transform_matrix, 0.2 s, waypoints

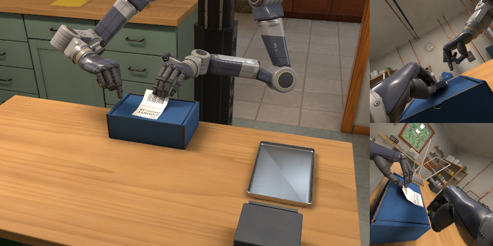R 549 -128 128, 22 45 -87, 30 81 50, 0, tips 22 44 80, 17 48 125, 6 43 74, -10 40 66, -22 38 60. L 472 -37 112, 80 -25 -55, -57 -1 -82, 0, tips 16 -40 124, 21 -52 125, 4 -52 125, -12 -50 121, -27 -49 109. Base. Camera 1502 367 644, -83 -26 -50, -29 96 -1
right matrix: -0.927 0.304 0.218 0.549 0.372 0.813 0.448 -0.128 -0.041 0.496 -0.867 0.128; gripper: 0.000; thumb: 0.022 0.044 0.080; index: 0.017 0.048 0.125; middle: 0.006 0.043 0.074; ring: -0.010 0.040 0.066; little: -0.022 0.038 0.060
left matrix: -0.198 -0.566 0.800 0.472 -0.969 -0.007 -0.245 -0.037 0.144 -0.824 -0.547 0.112; gripper: 0.000; thumb: 0.016 -0.040 0.124; index: 0.021 -0.052 0.125; middle: 0.004 -0.052 0.125; ring: -0.012 -0.050 0.121; little: -0.027 -0.049 0.109
base: 0.000 0.000 0.000

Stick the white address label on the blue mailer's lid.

right matrix: -0.927 0.305 0.220 0.549 0.374 0.812 0.449 -0.102 -0.041 0.498 -0.866 0.124; index: 0.017 0.047 0.125; little: -0.021 0.038 0.060
left matrix: -0.201 -0.575 0.793 0.470 -0.969 -0.003 -0.247 -0.038 0.144 -0.818 -0.557 0.106; thumb: 0.019 -0.047 0.122; index: 0.021 -0.046 0.123; middle: 0.004 -0.050 0.124
